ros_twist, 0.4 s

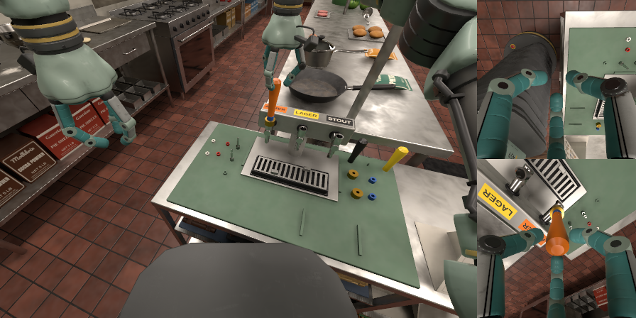R 606 -100 1137, 0 0 -100, 4 100 0, 38, tips 0 -27 145, 23 14 146, -23 14 146. L 375 230 1146, 0 0 -100, 98 17 0, 28, tips 0 22 147, 19 -11 146, -19 -11 146. Base. Head 0 48. Camera 105 1 1383, 67 0 -75, 0 -100 0

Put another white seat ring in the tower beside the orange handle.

right_twist: {linear: {x: -0.118, y: -0.065, z: 0.105}, angular: {x: 0.00, y: 0.00, z: -0.02}}
right_gripper: {position: 0.044}
right_thumb: {thumb_x: 0.000, thumb_y: -0.002, thumb_z: 0.000}
right_index: {index_x: 0.000, index_y: 0.000, index_z: 0.000}
right_middle: {middle_x: 0.000, middle_y: 0.000, middle_z: 0.000}
left_twist: {linear: {x: 0.000, y: 0.001, z: 0.000}, angular: {x: 0.00, y: 0.00, z: 0.00}}
left_gripper: {position: 0.027}
left_thumb: {thumb_x: 0.000, thumb_y: 0.000, thumb_z: 0.000}
left_index: {index_x: 0.000, index_y: 0.000, index_z: 0.000}
left_middle: {middle_x: 0.000, middle_y: 0.000, middle_z: 0.000}
cmd_vel: {linear: {x: 0.000, y: 0.000}, angular: {z: 0.000}}
head: {pan: 0.00, tilt: 0.00}
